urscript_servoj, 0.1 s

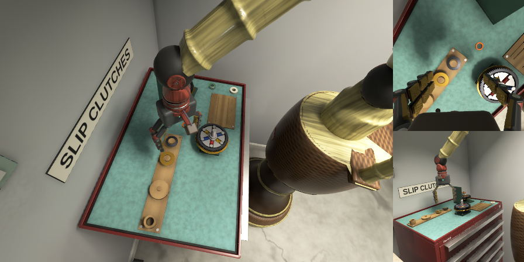R joints -27 18 29 84 0 48 67, 568 273 84, -1 -1 -100, -64 -77 1, 116. Torso joints 310. Camera 452 542 609, 11 -51 -85, -94 -33 8
servoj([-0.4720, 0.3193, 0.5140, 1.4698, -0.0057, 0.8454, 1.1730])
rq_move(31)
set_torso([0.310])

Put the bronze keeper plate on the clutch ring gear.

servoj([-0.5287, 0.4139, 0.4926, 1.3752, -0.0078, 0.8565, 1.2310])
rq_move(108)
